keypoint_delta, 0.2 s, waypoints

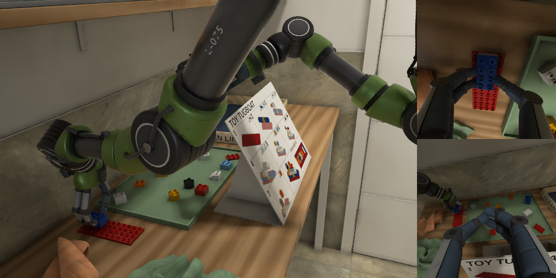R 4 224 878, -76 56 32, 42 6 90, 0, tips 0 -4 145, 12 4 146, -12 5 146. L -306 505 755, -1 100 -6, 40 6 92, 25, tips 0 20 144, 12 -22 146, -12 -22 146. Base. Camera 544, -2 38 93, 100 4 0

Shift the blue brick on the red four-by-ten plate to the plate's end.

R500500500t500501500i500500500m500499500 L500506501495499486507501513t500477490i500522491m500521492 B500500500
